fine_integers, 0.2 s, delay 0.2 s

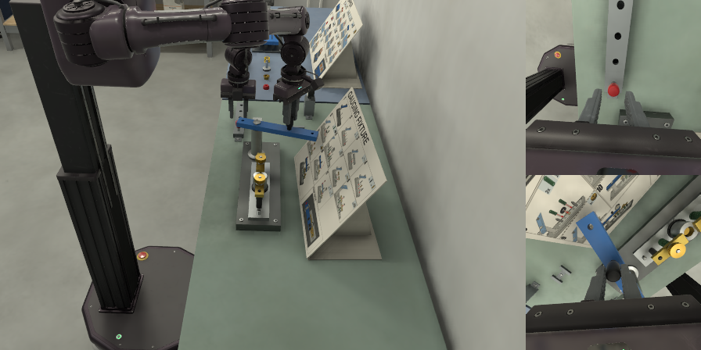R 492 70 1045, 0 0 -100, -64 -77 0, 21. L 330 243 943, -1 0 -100, 100 0 -1, 34. Base. Camera 421 -1049 1754, 0 77 -64, 100 2 3
49247,7043,104536,29502,-10696,40,2131,33004,24327,94252,-22219,-22113,92,3407,0,0,0

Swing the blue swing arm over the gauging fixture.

47728,4015,104562,27250,-15538,72,9,32980,24309,94267,-22221,-22110,84,3407,-17,3,0
